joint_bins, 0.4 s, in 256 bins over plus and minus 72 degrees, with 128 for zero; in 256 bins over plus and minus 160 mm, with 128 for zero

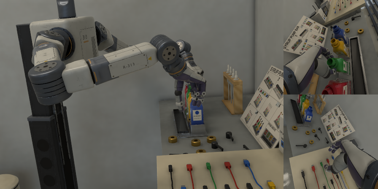R joints 65 63 -59 98 94 -65 -23, 560 -280 271, 0 1 -100, 61 79 1, 53, tips 15 13 124, 24 81 126, 7 81 125, -10 40 66, -21 39 59. L joints 24 60 -22 100 84 -69 -31, 514 332 167, -4 -2 -100, -66 75 1, 35, tips 14 -21 124, 24 -72 125, 6 -70 125, -11 -43 56, -22 -42 51. Torso joints 735. Base. Camera 667 -1284 587, -24 94 -26, 97 23 -9

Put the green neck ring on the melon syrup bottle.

128 128 128 128 128 128 128 141 128 128 128 128 128 128 128 128 128 128 128 128 128 128 128 128 128 128 128 128 128 128 90 127 139 130 129 122 129 128 123 130 128 128 128 128 128 128 128 128 128 128
